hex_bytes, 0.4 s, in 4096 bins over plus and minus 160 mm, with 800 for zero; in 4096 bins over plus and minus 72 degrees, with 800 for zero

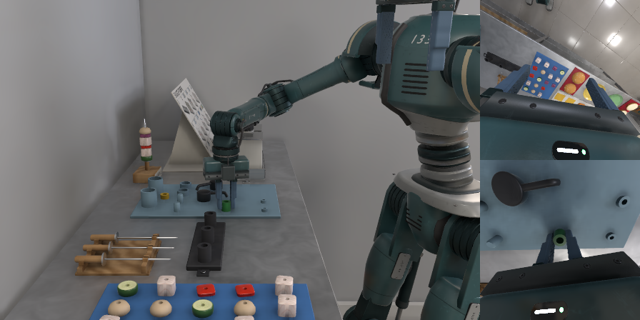R -38 444 1160, -1 100 1, 98 0 19, 23. L 234 47 684, 0 100 0, 28 0 -96, 110. Base. Camera 1341, 0 27 96, 100 0 0

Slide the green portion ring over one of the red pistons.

85E8106E8800800800D10800800800800800800000800800800
